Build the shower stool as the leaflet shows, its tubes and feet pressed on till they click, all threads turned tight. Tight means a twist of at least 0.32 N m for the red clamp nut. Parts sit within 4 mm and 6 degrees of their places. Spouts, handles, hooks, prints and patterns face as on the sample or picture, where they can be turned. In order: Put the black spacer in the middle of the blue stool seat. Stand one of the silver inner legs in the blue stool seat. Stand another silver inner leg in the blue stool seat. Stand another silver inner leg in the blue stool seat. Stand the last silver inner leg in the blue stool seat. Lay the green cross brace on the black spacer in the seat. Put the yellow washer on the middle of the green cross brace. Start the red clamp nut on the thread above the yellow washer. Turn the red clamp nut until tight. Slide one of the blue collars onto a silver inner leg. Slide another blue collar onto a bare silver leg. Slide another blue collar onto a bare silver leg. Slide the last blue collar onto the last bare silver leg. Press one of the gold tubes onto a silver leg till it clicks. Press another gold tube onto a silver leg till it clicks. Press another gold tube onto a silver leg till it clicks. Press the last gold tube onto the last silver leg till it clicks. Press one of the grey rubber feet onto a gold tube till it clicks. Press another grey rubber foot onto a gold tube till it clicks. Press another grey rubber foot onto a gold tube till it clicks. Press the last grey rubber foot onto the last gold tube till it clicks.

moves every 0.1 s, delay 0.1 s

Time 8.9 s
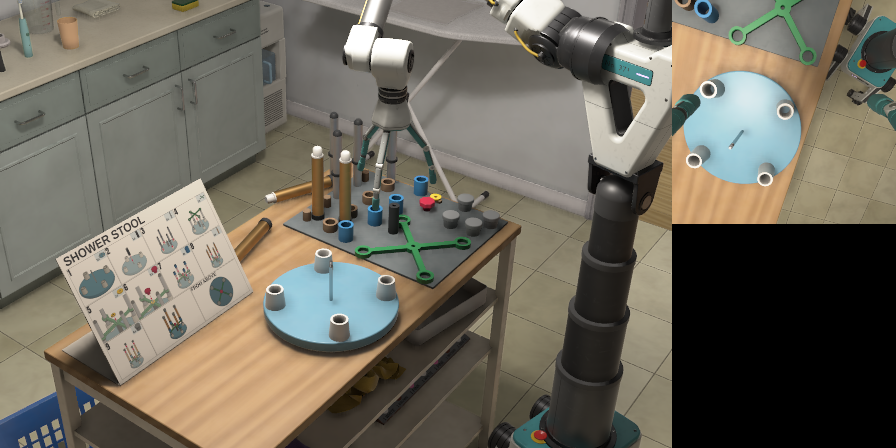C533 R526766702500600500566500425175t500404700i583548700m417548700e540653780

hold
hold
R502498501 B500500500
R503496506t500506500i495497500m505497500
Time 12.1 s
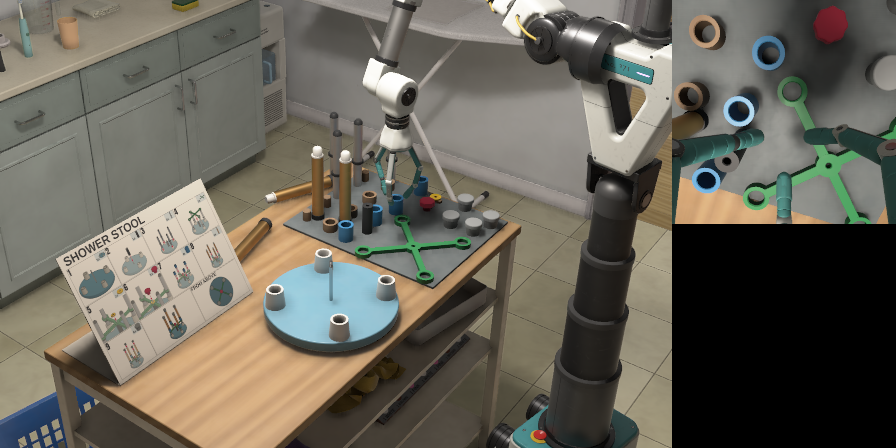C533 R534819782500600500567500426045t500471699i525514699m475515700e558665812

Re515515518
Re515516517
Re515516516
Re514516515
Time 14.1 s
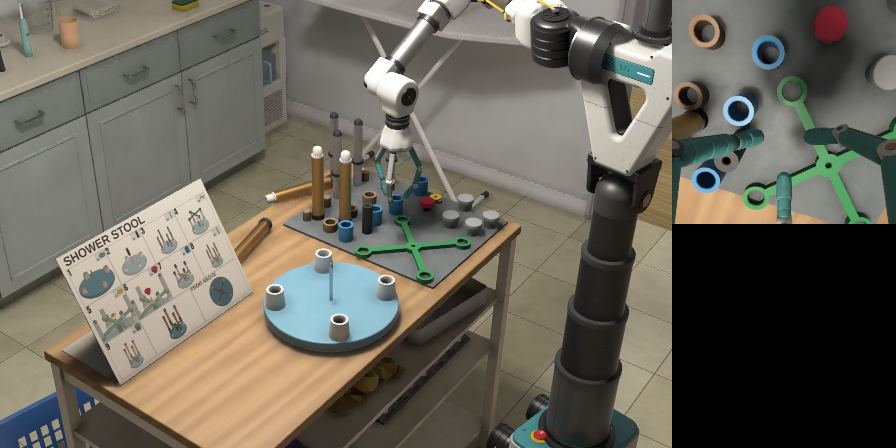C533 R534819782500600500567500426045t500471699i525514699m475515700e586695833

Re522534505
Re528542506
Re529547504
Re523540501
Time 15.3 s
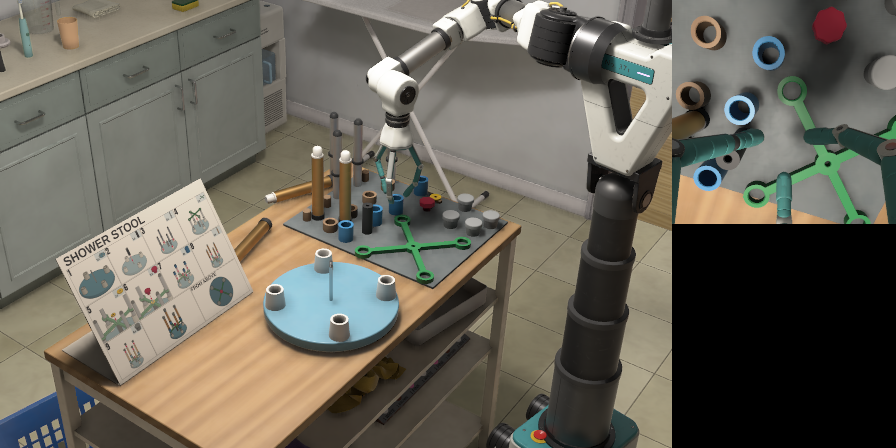C533 R533815781500600500567500425045t500471699i525514699m475515700e598712835

R479484498500512500500
R476491498500516500500
R474499498500519500500
R473504498500519500500
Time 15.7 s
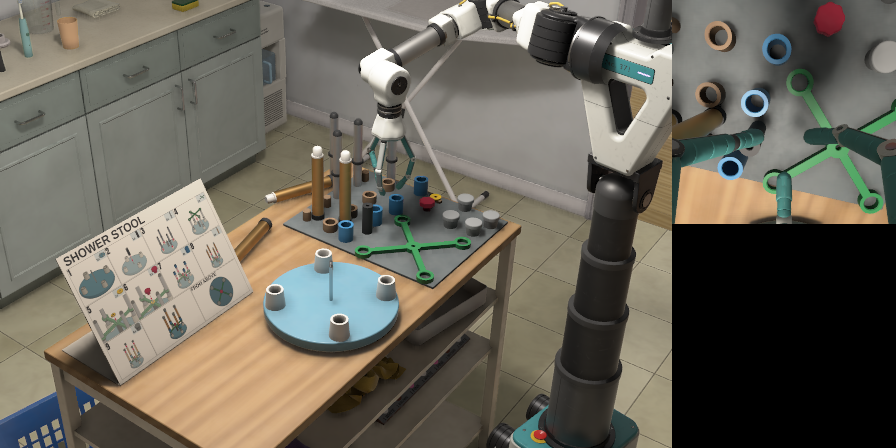C533 R526811781500600500553499415045t500471699i525514699m475515700e593712834

R475510498500517500500e476506492
R479514499500513501500e479507492
R486517499e485506494
R493517499e488504495
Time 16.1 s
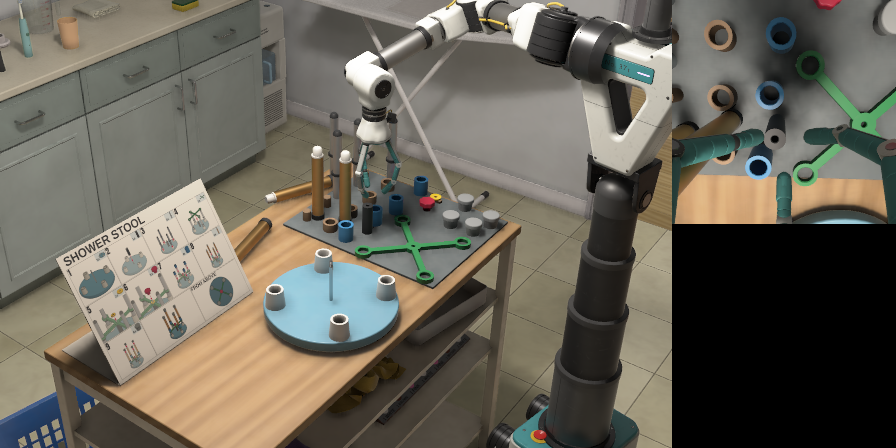C533 R518816781500600499539499408045t500471699i525514699m475515700e586714831

R498512499e493502497
R500505499500500500500e496502498
hold
hold
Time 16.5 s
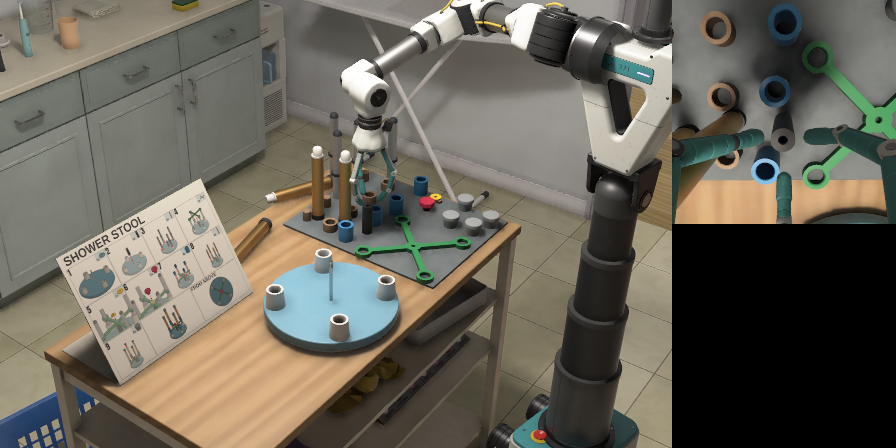C533 R517819781500600499538500408045t500471699i525514699m475515700e584714831

hold
R501505500
R501512500
R501519500
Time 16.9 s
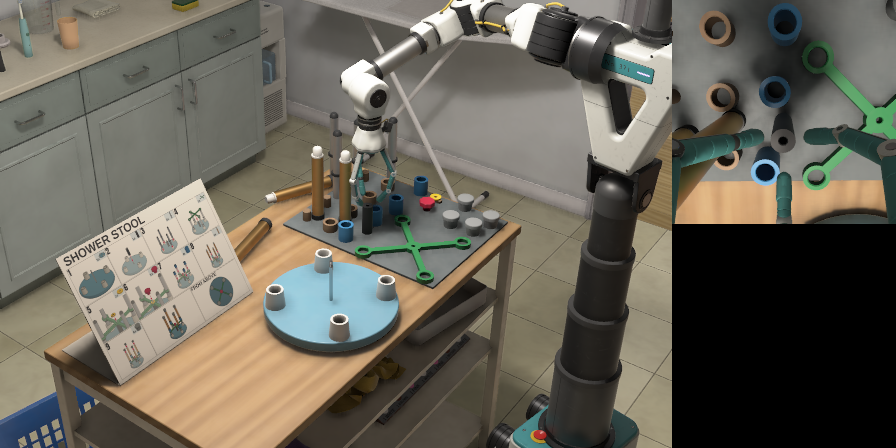C533 R517821781500600499538500408045t500471699i525514699m475515700e584714830

R501522500e492505496
R502521500e491506495
R501517500e492504496
R501510499e494503497
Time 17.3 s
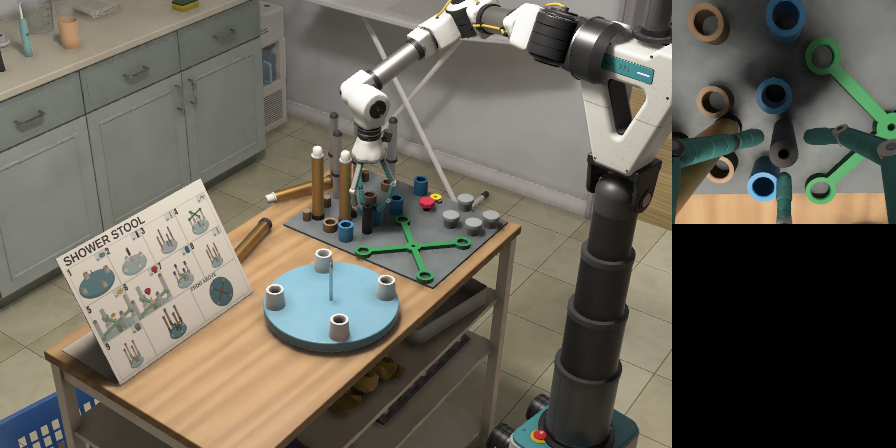C533 R517829781500600499538500408045t500471699i525514699m475515700e581715829

hold
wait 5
R500499499
hold
hold
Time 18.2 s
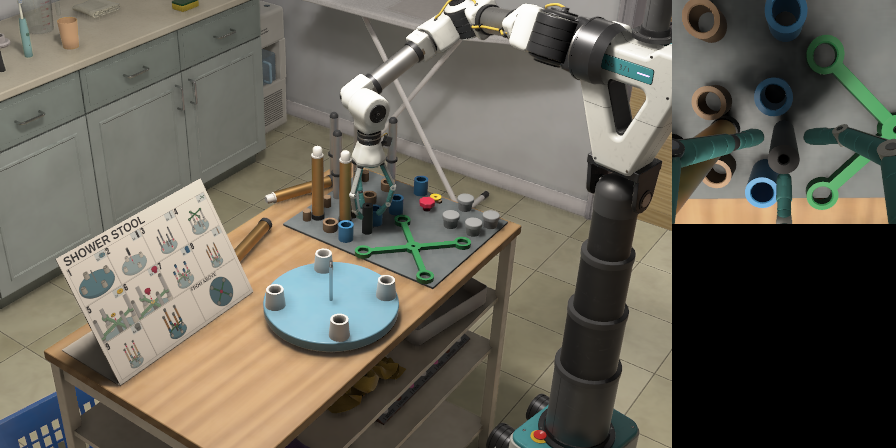C533 R517830781500600499538500408045t500471699i525514699m475515700e581716829

hold
Rt500503500i498499500m503498500
Rt500508500i493496500m507496500
Rt500503500i499499500m501499500
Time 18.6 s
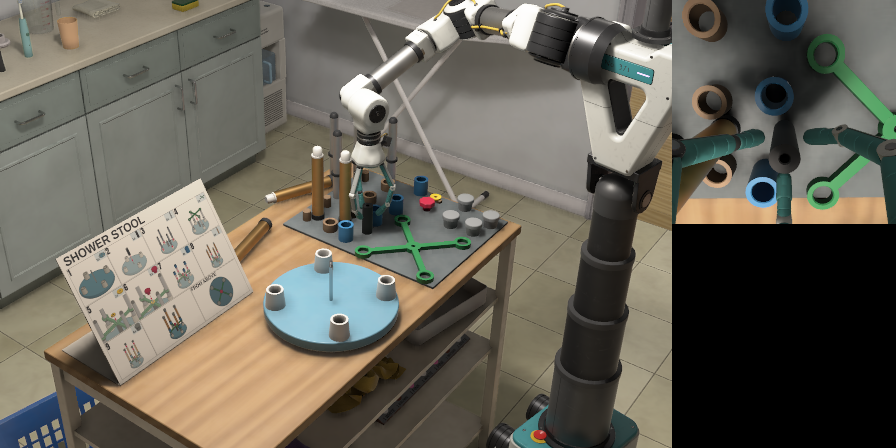C533 R517830781500600499538499408035t500477699i521512699m480512700e581716829

Rt500511497i486492496m514492496
Rt500502500i498499500m502499500
Rt500503501i498499501m503498501
Rt500510497i487493496m513493496
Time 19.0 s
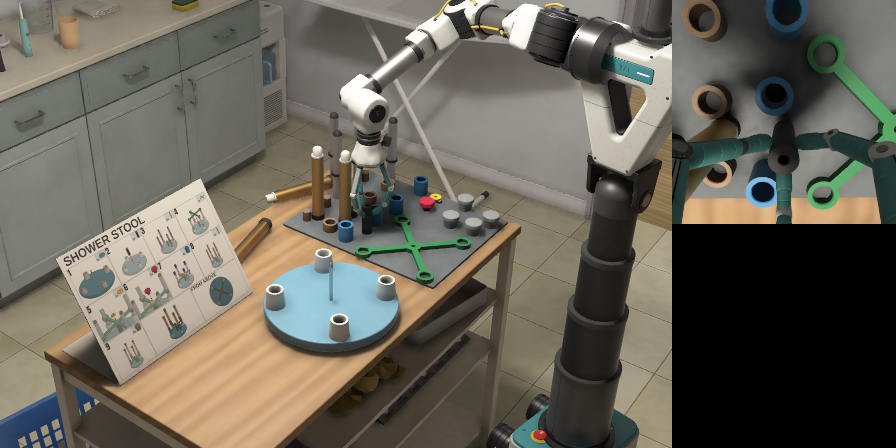C533 R517830781500600499538500408025t500481699i517510699m484509699e581716829

Rt500528489i465480484m535480483
Rt500537483i455474474m545474473
Rt500532486i459476477m541475476
Rt500528488i463478480m537475479
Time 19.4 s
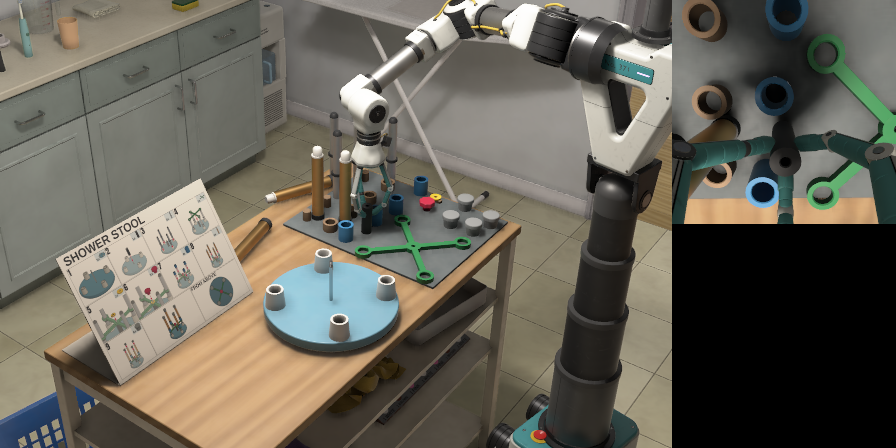C533 R517830781500600499538499408020t500485697i514509698m486510699e581716829

Rt500526489i464478481m535475480
Rt500526490i465479482m535476481
Rt500526490
hold
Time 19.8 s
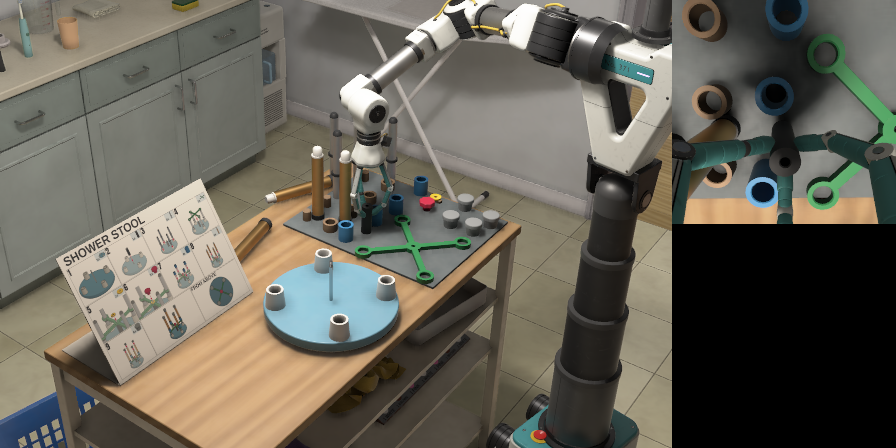C533 R517830781500600499538499408020t500484697i514509698m486509699e581716829

R502493498
R502484498t500525491i466480483
R506476489m535477481
R512473475m534477481e500498500
R518473460t500525491i467481484m534477482
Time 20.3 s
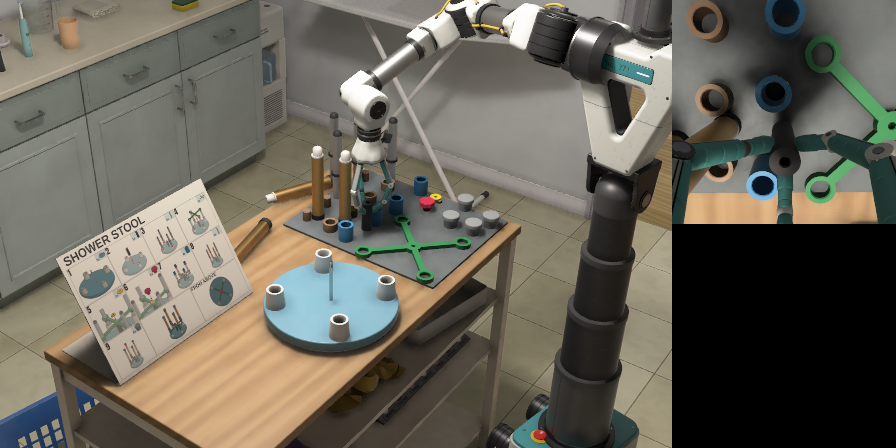C533 R518825779500600499538499408020t500484698i514509698m486509699e582714830

R521474450501500500500t500524491i468481484e479484494
R523476445e468472491
R525477441i469481484m533478482e459468485
R525478440e458476480
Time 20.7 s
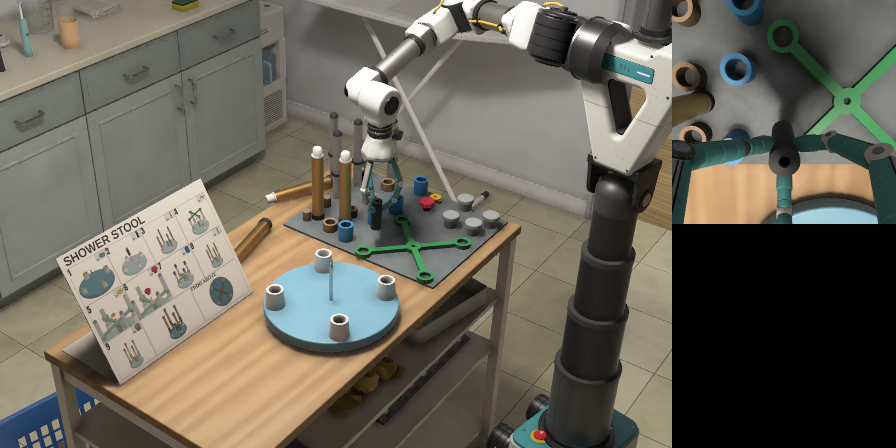C533 R524817763499600500538501408020t500484698i514509698m486509699e573707827

R523477439
R517476440
R509475439
R498474440
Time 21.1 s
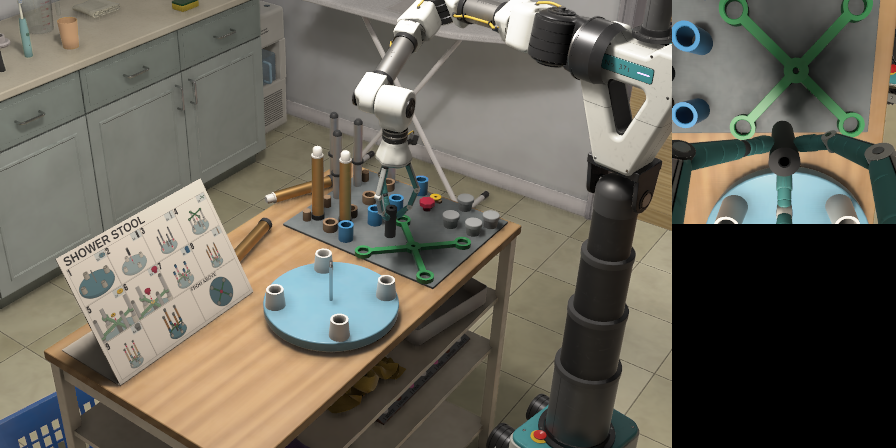C533 R531809743499600500538501408020t500484698i514509698m486509699e558702818

R487473442
R476473446
R466474451
R459475456
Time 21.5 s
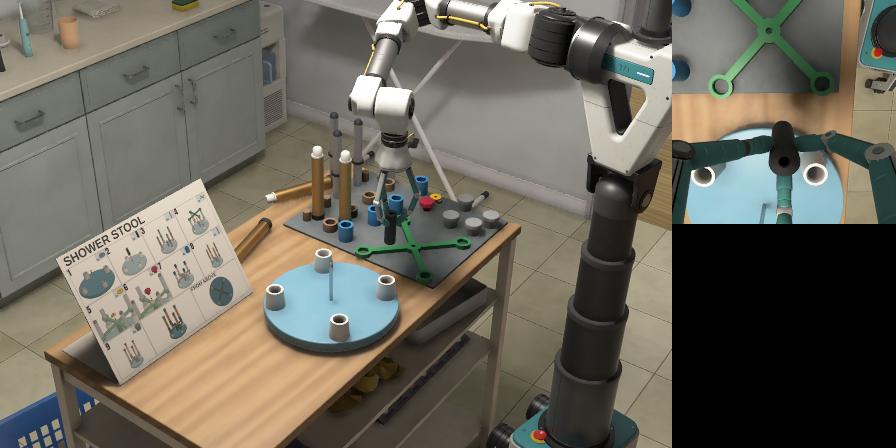C533 R526801723500600501538501408020t500484698i514509698m486509699e542698803

R454476460499500500500
R452476462
R451476464
R452480465
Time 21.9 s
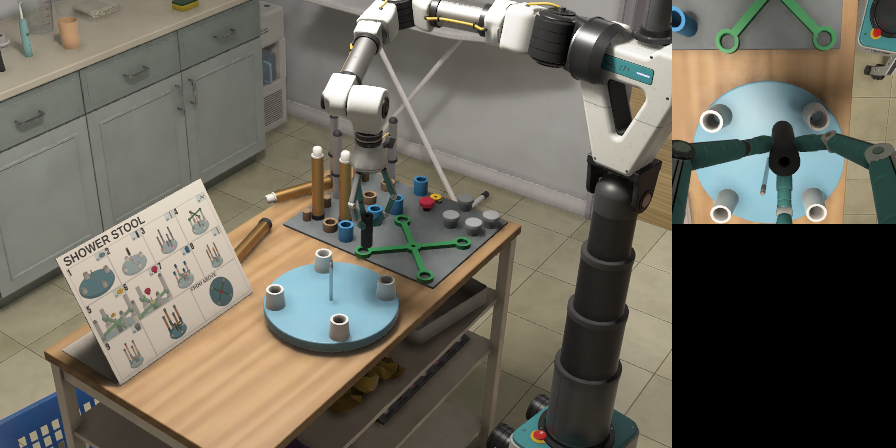C533 R510793709501600500538500408020t500484698i514509698m486509699e533694789

R456485467
R465495474e486495469
R479506484
R490511493
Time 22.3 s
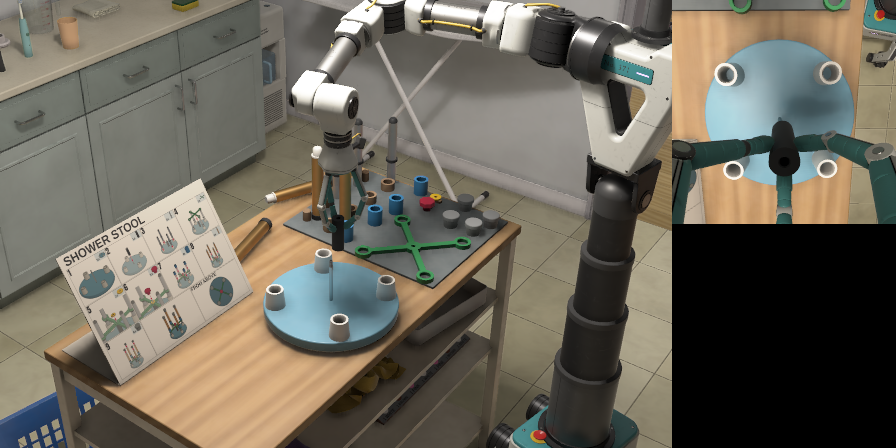C533 R495789699501600500538500408020t500484698i514509698m486509699e527692777

Rt500523492i468481484m533477482
hold
hold
R502499500
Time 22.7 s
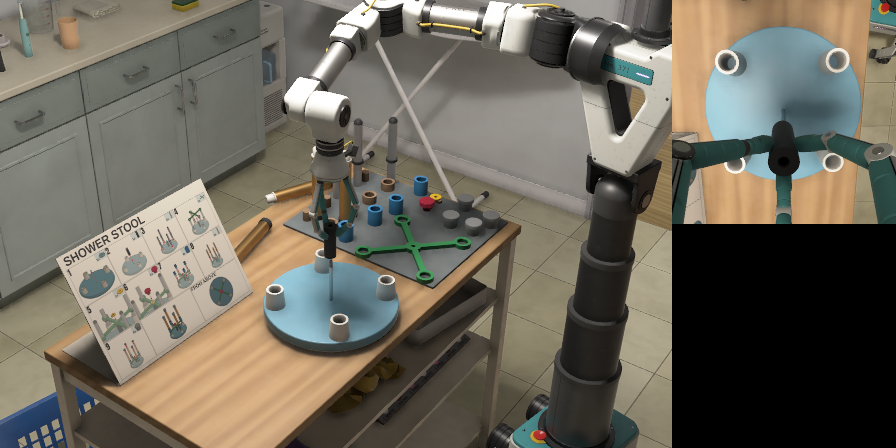C533 R493792697500600500538500408020t500483698i513509698m485508699e527693776

Ri471481485m533480483
hold
Rt499522492i472482486m532480484
Ri472482486
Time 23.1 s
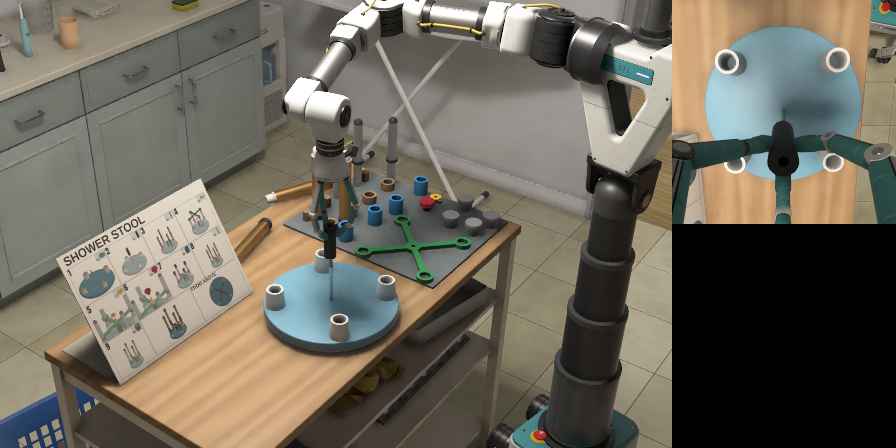C533 R493792697500600500538500408020t500483698i513508698m485508699e527693776

R503498501i473482486
hold
hold
hold
Rt499523492i472482485m532480483
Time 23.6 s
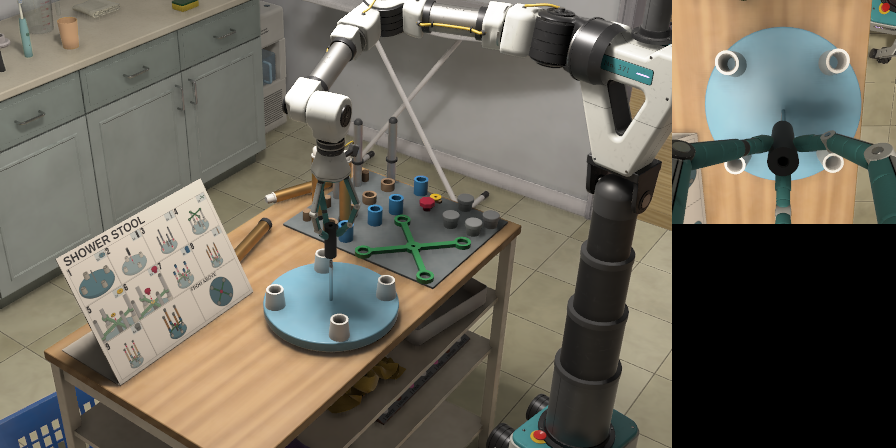C533 R494792698500600500538500408020t500483698i513508698m485508699e527693777

hold
R502499500
R503502501499500501500
R504506502498500501500
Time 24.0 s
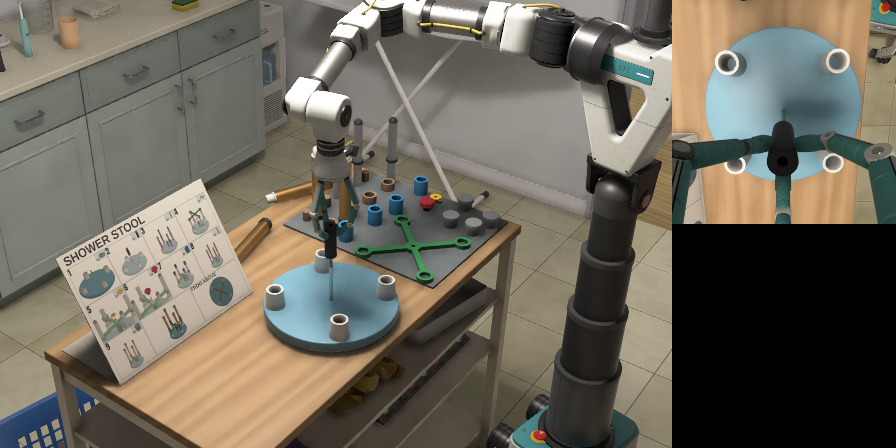C533 R494793698500600500538500408020t500483698i513508698m485508699e527693777

R504508502497500501500t499523492i472481486m533480483
R503508502498500501500
R502507500
R502507500
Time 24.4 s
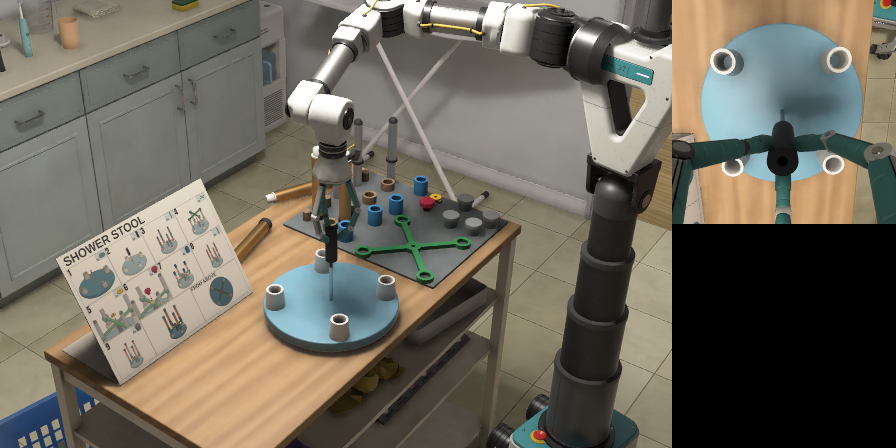C533 R494796698499600497538498408020t500482698i513508698m485508699e528694778

hold
hold
hold
Rt499522492i473482486m532480483
hold
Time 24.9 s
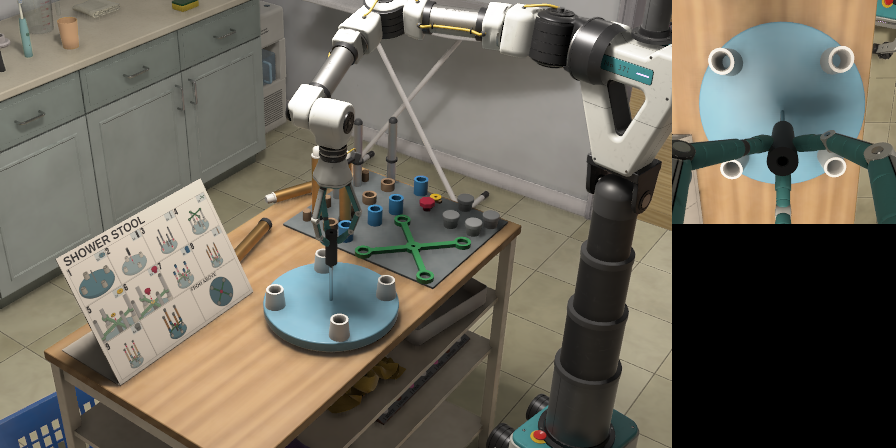C533 R494797698499600497538498408020t500482698i513508698m485508699e527695778

Rt499523492
R501504500t499525491i471481485m533479482
R501512500t499526491i470480484m534479482
R502524500
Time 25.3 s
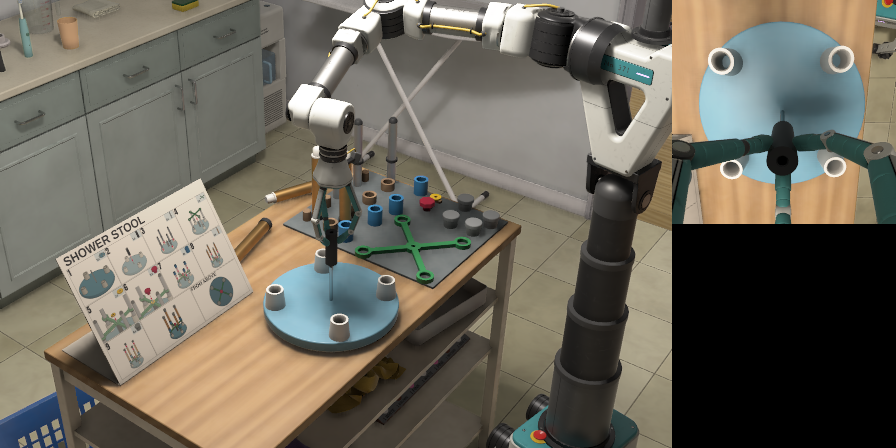C533 R494798698499600497538498408020t500482698i514507698m485507698e527695778

R502535500
R502542500t499525491i470481485
R501544500
R502540500t499524491i471482485m533479482e496514487
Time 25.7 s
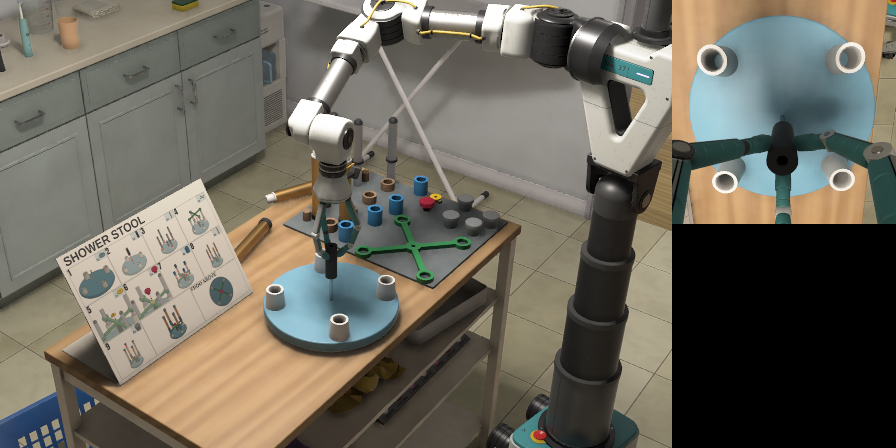C533 R494810698499600497538498408020t500482698i514507698m485507698e526700774

R502532500t499525491e496511487
R502523500
R502516500t499526491i471481485m534479482
R502509500
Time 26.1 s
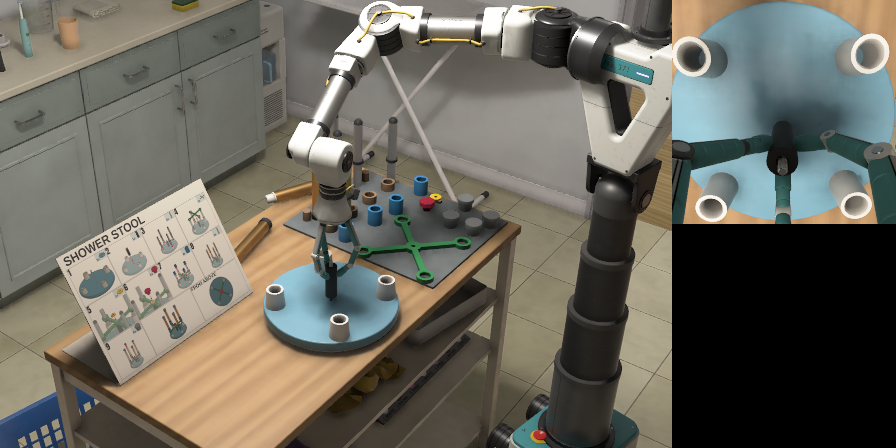C533 R494822698499600497538498408020t500482698i514507698m485507698e525703770

R502504500t499525491
Rt499524491
Rt499524491i472481485
Rt499525491
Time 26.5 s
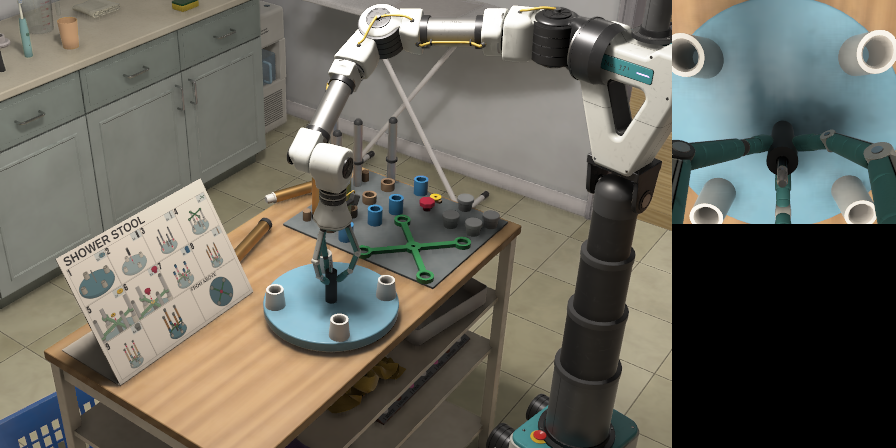C533 R494824698499600497538498408020t500482698i514507698m485507698e525703770

Rt499526490i471481485
Rt499520493i478485489m527483487
Rt500507498i492495497m509494497
R502499499t500499500i501500500m499500500
R502499498t500499500i501500500m499501500
R502497498t500498500i501500500m499501500
R502488498t500498500i501501500m499501500
R502476499t500495500i506504500m495503500
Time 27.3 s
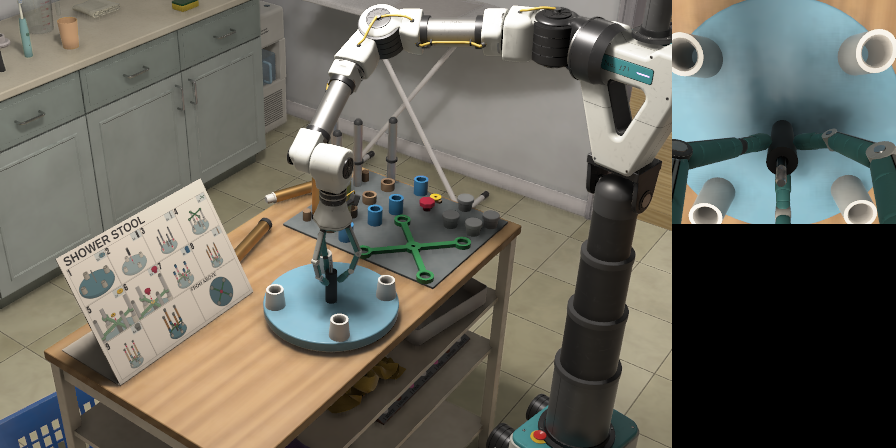C533 R494823698499600497538498408027t500478699i516508698m483509699e525703770

R502459501t500489500i510506500m491506500
R502446506t500491501i509505501
R502440517t500496501i505503501
R503442531m498501501
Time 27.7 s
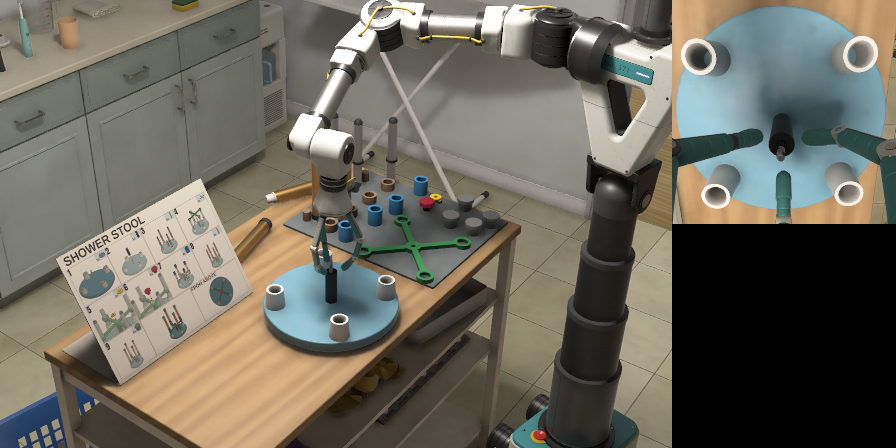C533 R494810699498600497538498408047t500468699i526514699m475514699e527698777

R503453546t500501500i501501500
R504465558
R504478565501500499500
R504485568
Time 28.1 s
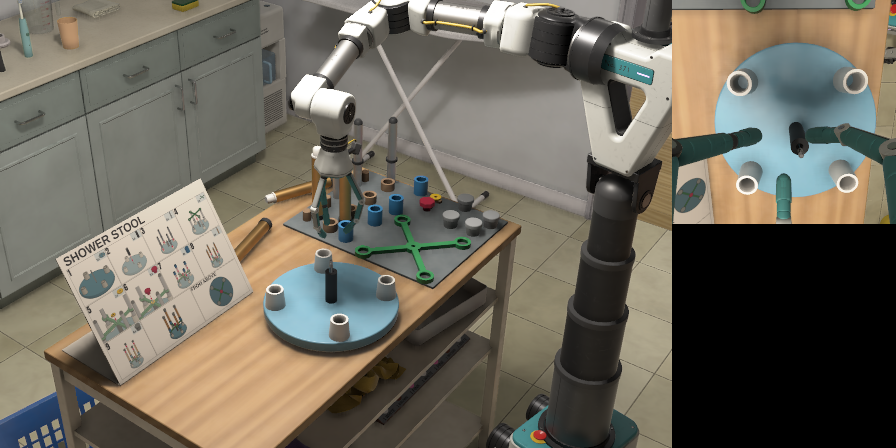C533 R494795714498600497538497408049t500469699i527515699m473515700e536696795

R504490570
R504490570501500500500
R504491570
R505491570e543512537
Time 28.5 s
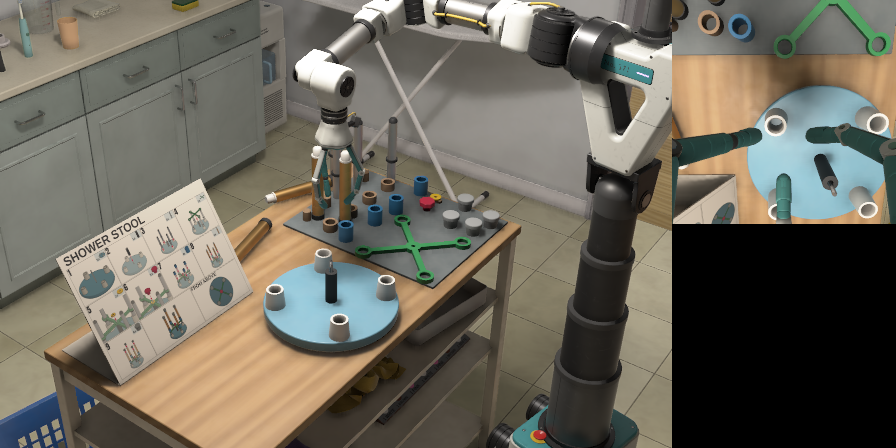C533 R495791738499600497538498408049t500469699i527515699m473515700e550699812

R504491570501500500500e543513534
R504491570e543515530
R504491570
R505491569501500500500
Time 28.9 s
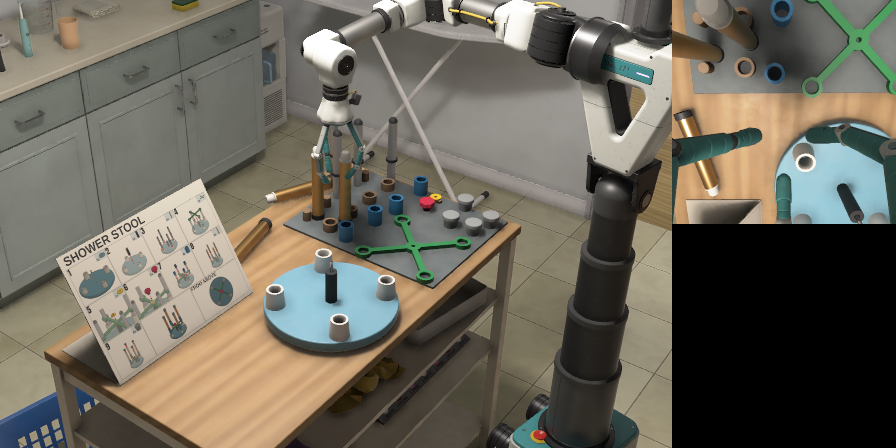C533 R496788763499600497538498408049t500469699i527515699m473515700e566703823

R505491570
R505491570502500499500e531507515
R504491570
R504491570
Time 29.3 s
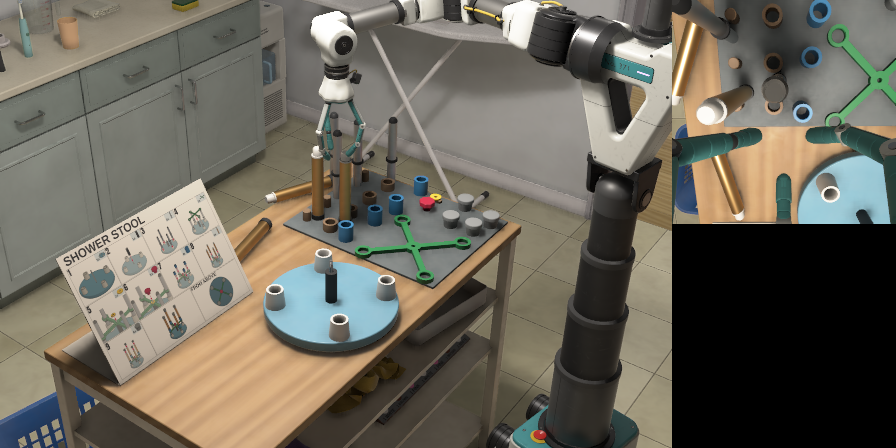C533 R497786790500600498538499408049t500469699i527515699m473515700e578706830

R503491570
R504491569e517503506
R503495565
R503500558
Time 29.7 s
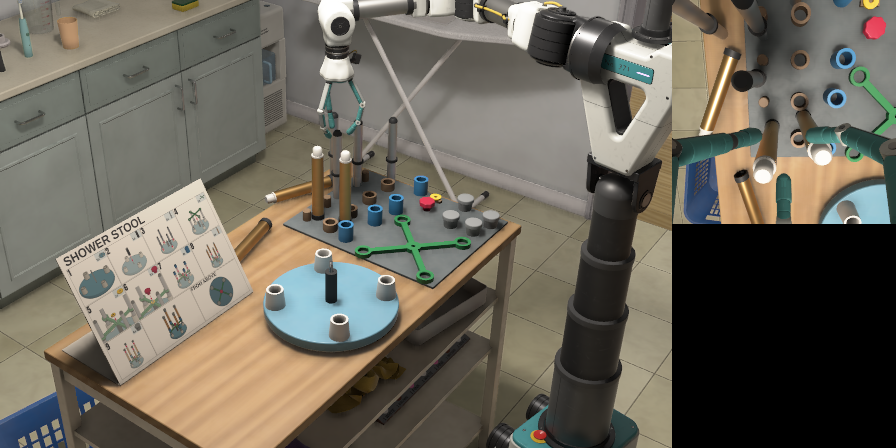C533 R497783814500600498538499408049t500469699i527515699m473515700e586706833

R503509540502500500500
R502515523
R501513508
hold
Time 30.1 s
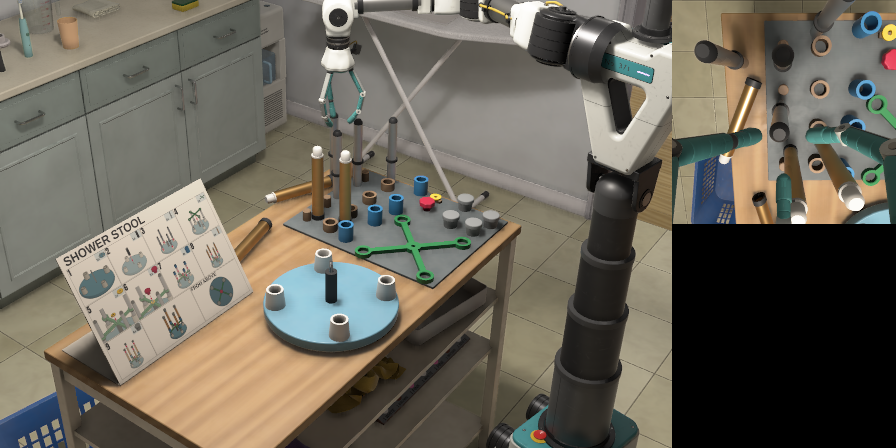C533 R498787825500600500538500408049t500469699i527515699m473515700e588706833

R501501499
hold
hold
hold
hold
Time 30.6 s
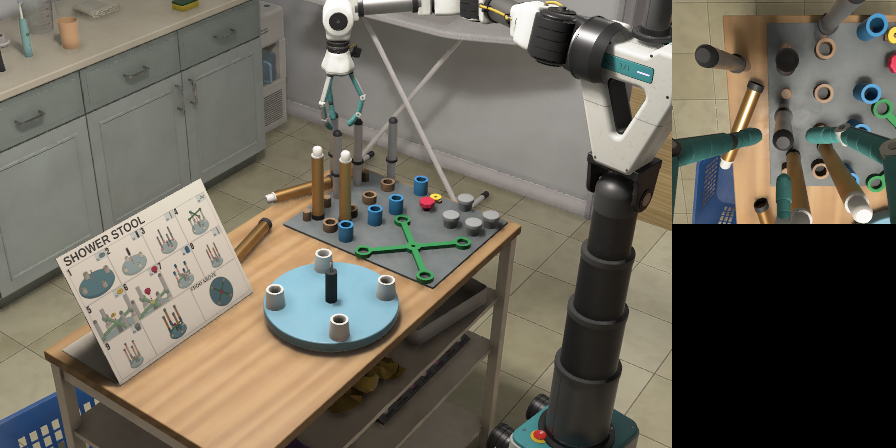C533 R498788825500600500538500408049t500469699i527515699m473515700e588706833

R500499497
hold
hold
R500498498
hold
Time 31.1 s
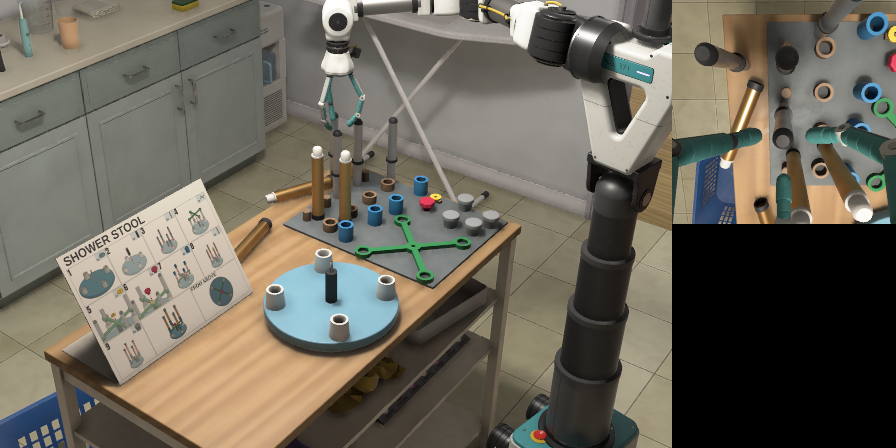C533 R497788825500600500538500408049t500469699i527515699m473515700e587706833

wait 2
R501507499
R501516499499500500500e494510497
R501525500
R501529500
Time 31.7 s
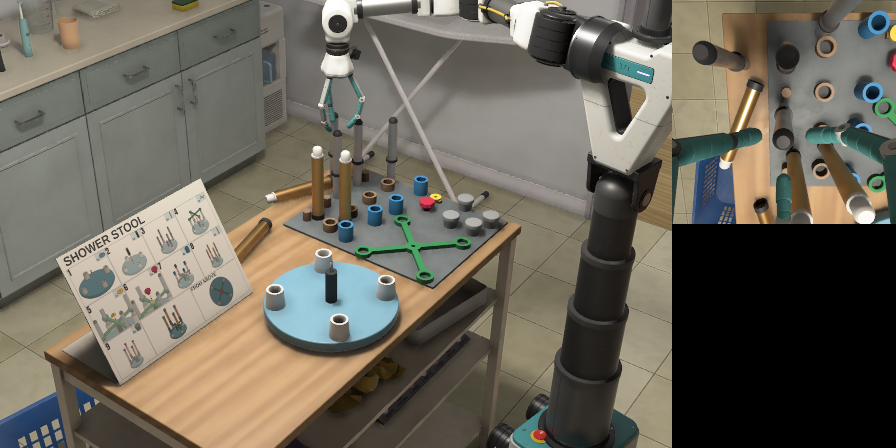C533 R497793825500600499538499408049t500469699i527515699m473515700e587708833

R501527499
R501523498
R502514498
R501506499
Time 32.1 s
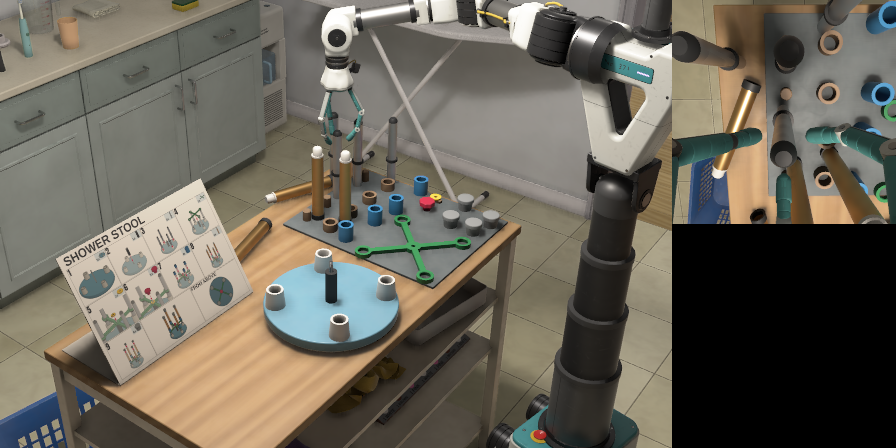C533 R497801825500600499538499408049t500469699i527515699m473515700e586709832

hold
R501499499
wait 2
Rt500505500i496498500m506497499
Rt500511500i491495500m510494500
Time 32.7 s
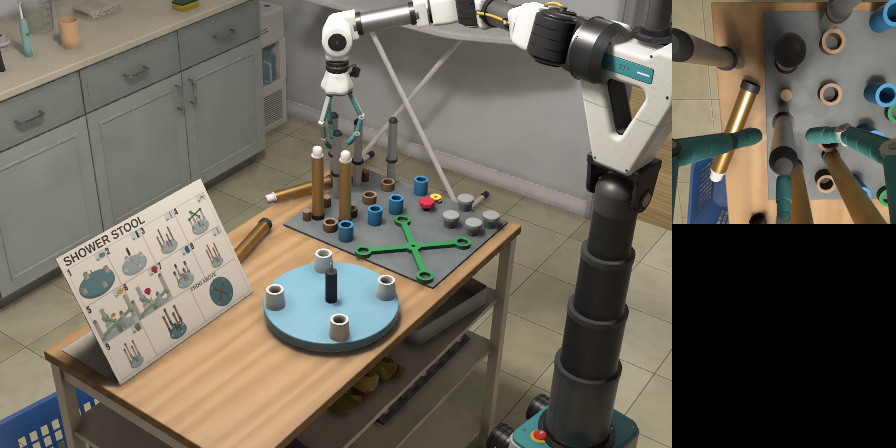C533 R497802825500600499538499408046t500470699i526515699m475514700e586710832

Rt500512500i490495500m511494500
Rt500511500i490494500m509495500
Rt500505500i496498500
Rt500501500i500499500m501500500
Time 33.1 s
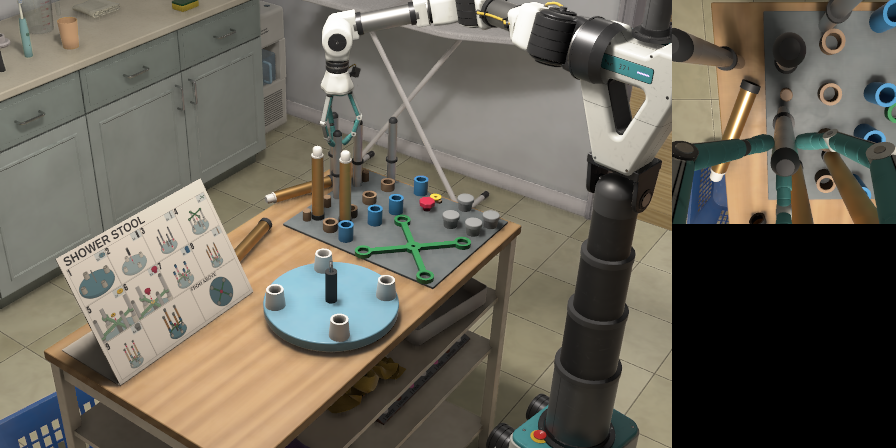C533 R497802825500600499538499408022t500483700i516510700m486508700e586710832

Rt500514494i482489492m519489492
Rt500528488i465480483m534480482
Rt500532485i459477478m540476477
Rt500528488i463478480m536478480
